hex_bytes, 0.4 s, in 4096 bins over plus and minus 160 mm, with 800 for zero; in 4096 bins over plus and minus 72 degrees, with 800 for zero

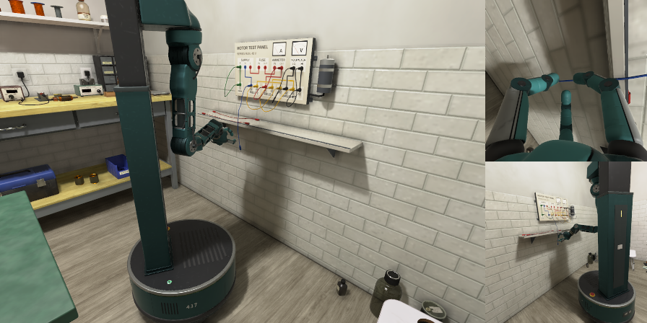R -65 421 1426, 54 33 77, 75 -61 -27, 28, tips 0 -22 152, 19 11 152, -19 11 152. Base. Camera 1133, 0 37 93, 100 -1 0

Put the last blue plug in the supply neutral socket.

7697DF8149617BD440CF4800800800800800800800800800800800800
